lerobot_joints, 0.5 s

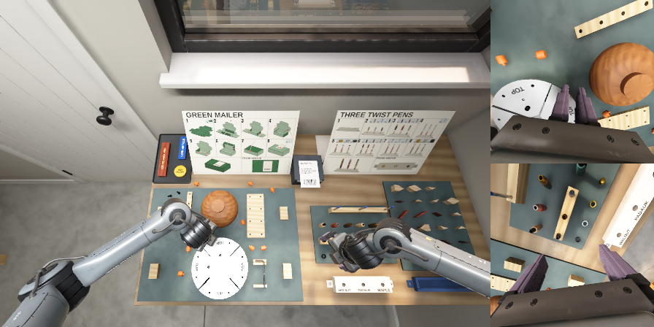R joints 20 66 -71 119 -55 -42 3, 219 -299 990, 0 0 -100, -86 -51 0, 94. L joints 16 32 -58 100 -76 -60 11, 270 139 949, 1 2 -100, 86 -51 0, 16. Torso joints 785. Base. Head 0 69. Camera 216 0 1812, 36 0 -93, 0 -100 0
{"right_j1.pos": 20.0, "right_j2.pos": 66.2, "right_j3.pos": -70.8, "right_j4.pos": 119.3, "right_j5.pos": -54.9, "right_j6.pos": -42.2, "right_j7.pos": 3.3, "right_grip.pos": 100, "left_j1.pos": 16.0, "left_j2.pos": 31.7, "left_j3.pos": -58.4, "left_j4.pos": 100.5, "left_j5.pos": -75.5, "left_j6.pos": -59.9, "left_j7.pos": 11.3, "left_grip.pos": 17, "t1.pos": 785.3, "forward.pos": 0.0, "left.pos": 0.0, "turn_left.pos": 0.0, "pan.pos": 0.0, "tilt.pos": 68.7}

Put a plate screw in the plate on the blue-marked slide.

{"right_j1.pos": 19.9, "right_j2.pos": 66.2, "right_j3.pos": -70.8, "right_j4.pos": 119.2, "right_j5.pos": -54.8, "right_j6.pos": -42.2, "right_j7.pos": 3.2, "right_grip.pos": 100, "left_j1.pos": 7.6, "left_j2.pos": 27.5, "left_j3.pos": -43.4, "left_j4.pos": 97.8, "left_j5.pos": -77.2, "left_j6.pos": -65.7, "left_j7.pos": 50.8, "left_grip.pos": 17, "t1.pos": 785.8, "forward.pos": 0.0, "left.pos": 0.0, "turn_left.pos": 0.0, "pan.pos": 0.1, "tilt.pos": 68.7}
